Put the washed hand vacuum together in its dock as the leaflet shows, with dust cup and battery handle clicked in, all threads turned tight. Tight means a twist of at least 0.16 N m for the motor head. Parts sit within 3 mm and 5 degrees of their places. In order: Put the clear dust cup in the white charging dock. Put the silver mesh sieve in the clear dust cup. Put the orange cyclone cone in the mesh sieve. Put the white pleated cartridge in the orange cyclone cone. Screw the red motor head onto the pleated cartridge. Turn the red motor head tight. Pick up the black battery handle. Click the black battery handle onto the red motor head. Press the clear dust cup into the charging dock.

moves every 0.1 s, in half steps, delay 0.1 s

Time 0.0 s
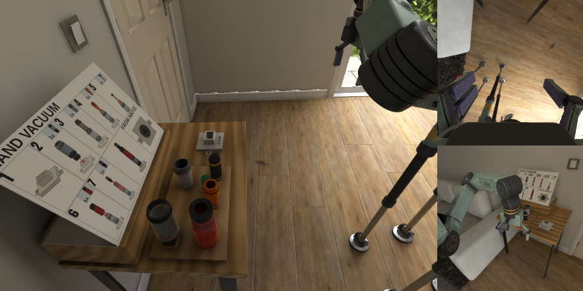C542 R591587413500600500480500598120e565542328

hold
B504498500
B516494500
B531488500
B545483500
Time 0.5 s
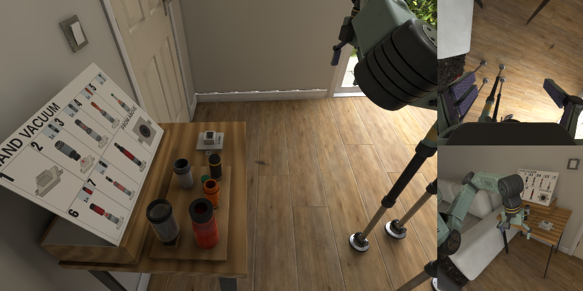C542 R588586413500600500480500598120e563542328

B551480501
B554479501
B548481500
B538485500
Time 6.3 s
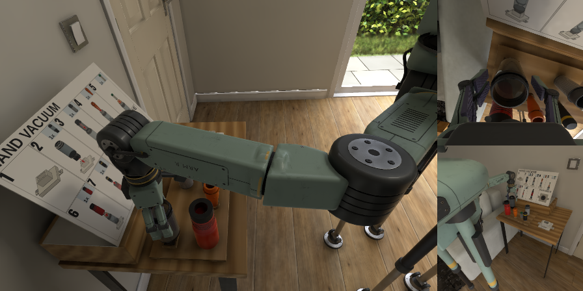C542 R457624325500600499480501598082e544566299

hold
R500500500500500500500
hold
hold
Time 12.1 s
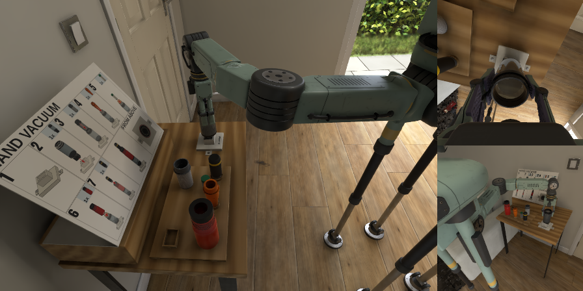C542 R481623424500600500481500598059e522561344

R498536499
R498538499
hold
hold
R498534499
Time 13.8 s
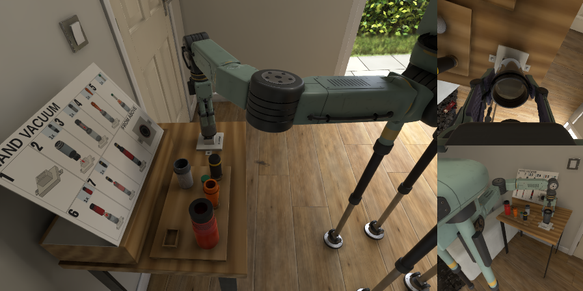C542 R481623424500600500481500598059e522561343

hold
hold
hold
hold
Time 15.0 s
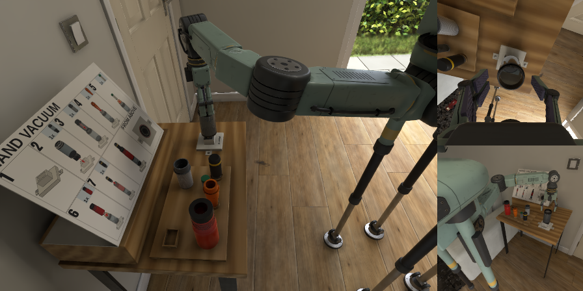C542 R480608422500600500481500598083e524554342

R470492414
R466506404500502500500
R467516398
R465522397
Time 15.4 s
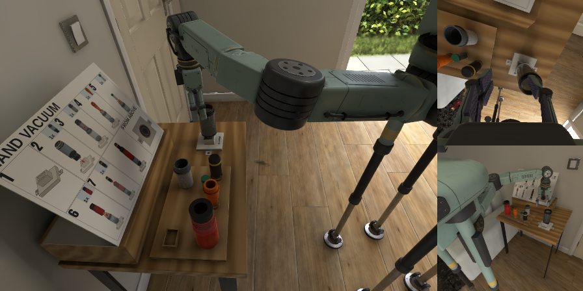C542 R475607407500600500481500598069e526554334

R467526398
R467530402
R468532405499500502500
R473532418
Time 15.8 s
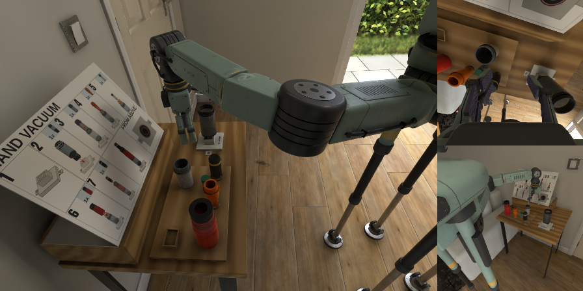C542 R467613384500600500482500598069e531558319

R480530436
R486524459
R493514481
R497506492
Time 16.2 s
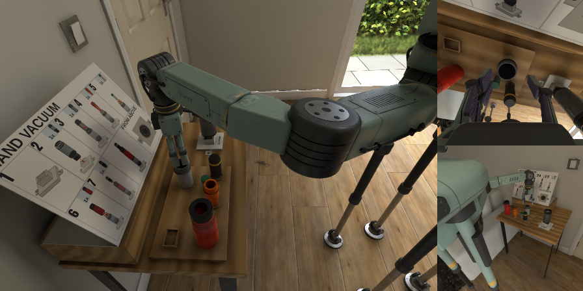C542 R463618372500600500482500598069e533561315

hold
R500500500
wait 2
R500510500
R500520500501502498500
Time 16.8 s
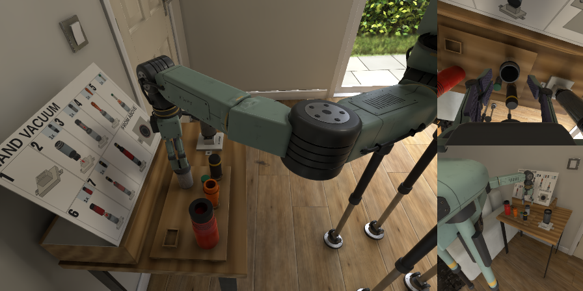C542 R463619372500600500482500598069e533561315

R501534498
R501538498
R501536498
R500526500
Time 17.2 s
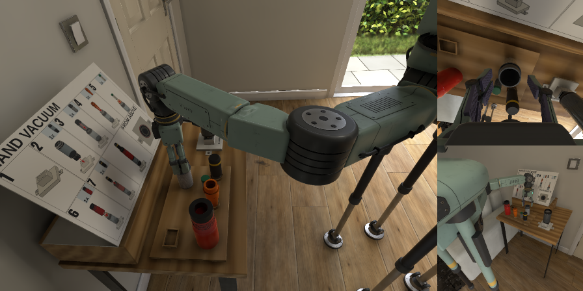C542 R463625371501600500482500598069e533564314

R500512500
hold
R500500500
R500500500500500500473
hold
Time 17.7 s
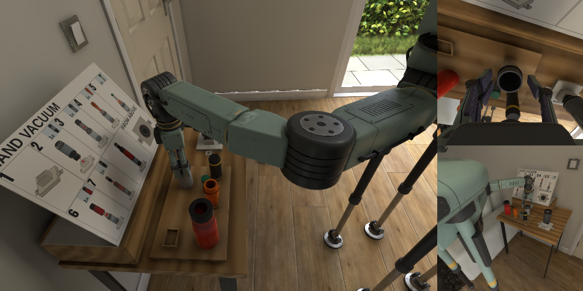C542 R463628371500600500483500598069e533566314

hold
hold
hold
hold
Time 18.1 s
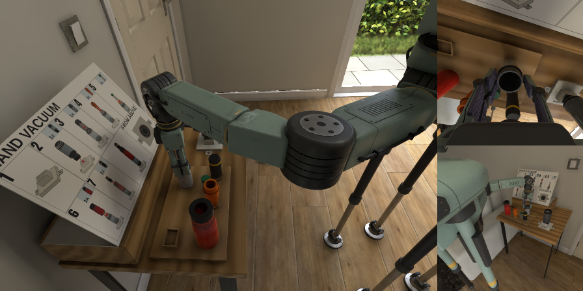C542 R463628371500600500483500598045e533566314

hold
hold
R500500500500500500496
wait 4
R500490500
R500480500
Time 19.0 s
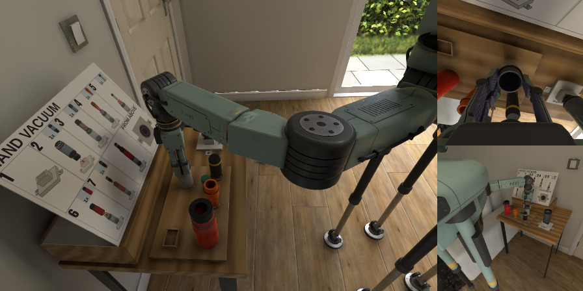C542 R463628371500600500483500598045e533565314

R500464500
R501450503
R502428510
R507414519
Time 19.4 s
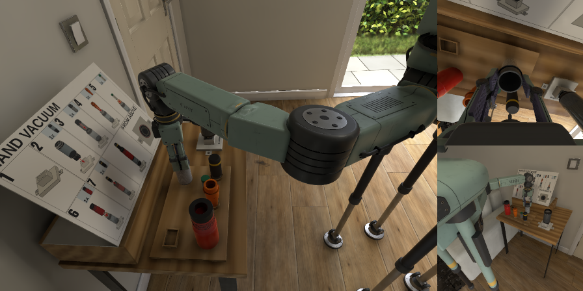C542 R463621371500600500482500598045e533562314

R510404531
R515406544
R519414561
R523422572
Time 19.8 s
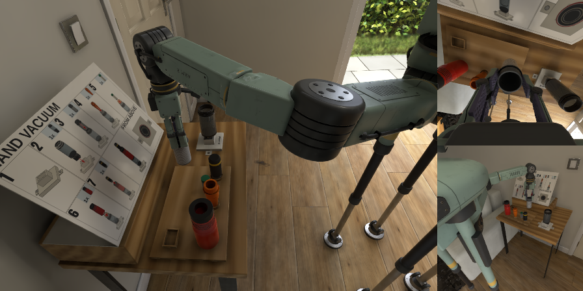C542 R465603377500600500482500598045e533553319

R527436582
R531444588
R531458593
R532468595
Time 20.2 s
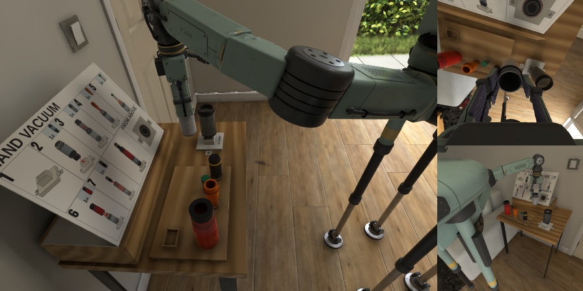C542 R471588394500600500483500598045e530545329

R533480598
R532490595
R528500585
R522508569
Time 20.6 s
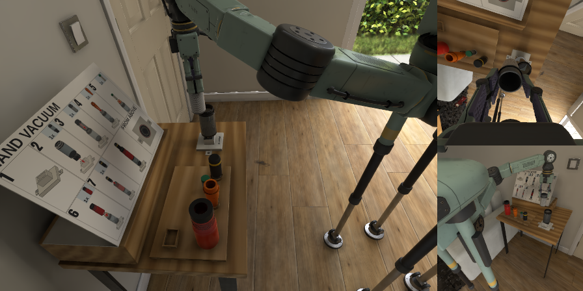C542 R477583414501600500483501598045e528542342

R515514544
R509518524
R503512508
hold
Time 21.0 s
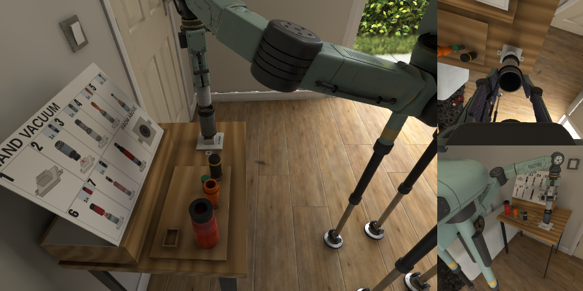C542 R481586424500600500482500598045e526543348

R500500500
hold
hold
R498504499
R498508499
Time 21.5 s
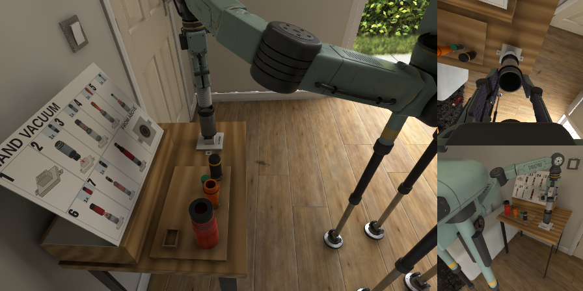C542 R481587424500600500483500598045e526543348

R498510499
R500510500
R500514500
R500520500
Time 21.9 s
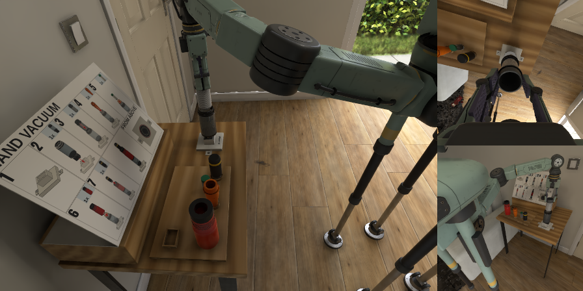C542 R481589424501600500483500598045e526544348

R500530500
R500540500
R500550500
R500556500
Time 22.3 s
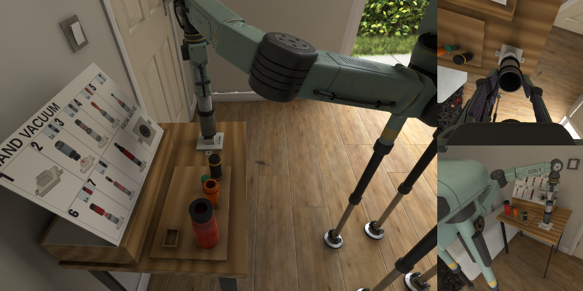C542 R481597424501600500482500598045e524548346

R500554500
R500548500
R500536500
R500520500
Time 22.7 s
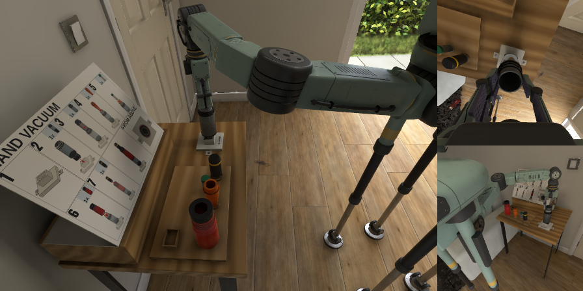C542 R481607424501600500483500598045e524552345

R500512500
R500512500
hold
hold
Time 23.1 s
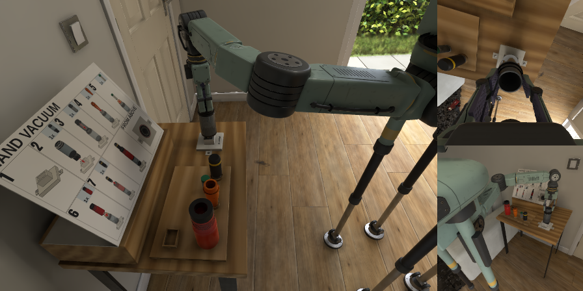C542 R481609424500600500482500598045e523554345

R500504500500500500523
hold
hold
hold
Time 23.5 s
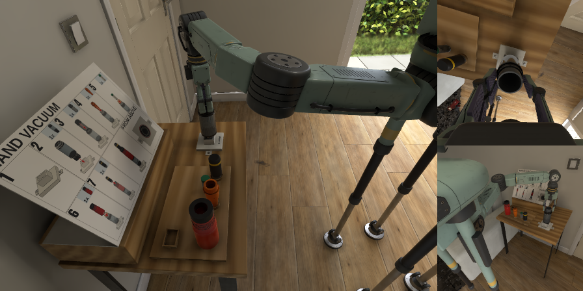C542 R481610424500600500482500598060e523554345

hold
hold
R500498500
R500486500
R501472498500500500492
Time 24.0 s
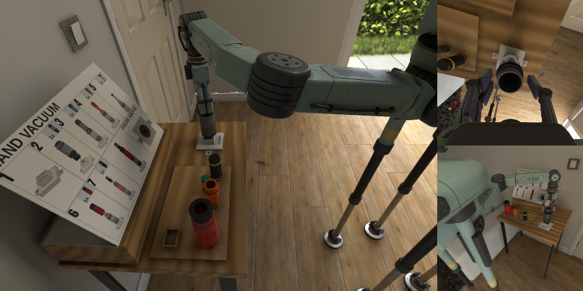C542 R481609424500600500482500598068e523554345

R501456487
R501448468
R503458434500502500500
R508480405500504500500
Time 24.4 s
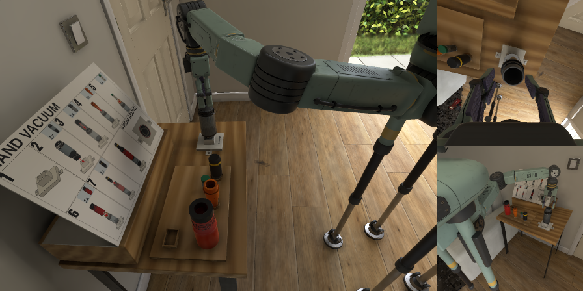C542 R481601421500600500482500598060e525550343

R509502388500504500500
R508516383500506500500
R508524385501506498500
R508530383501506498500
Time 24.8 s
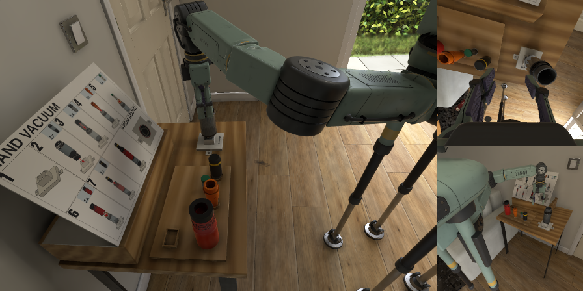C542 R483600400499600500486500599060e531550324

R509534386498506499500
R508536390498506499500
R508540390498506499500
R507544391500506500500
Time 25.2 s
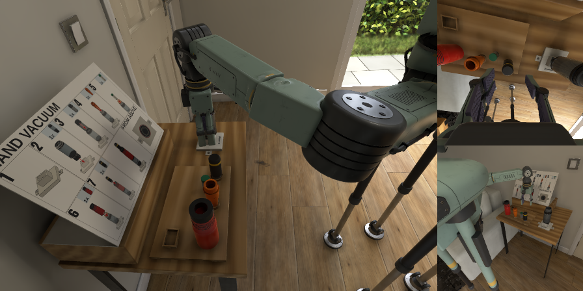C542 R484607376500600501490499600060e541554306

R506544398
R507542411498502499500
R506532437498502499500
R503524464
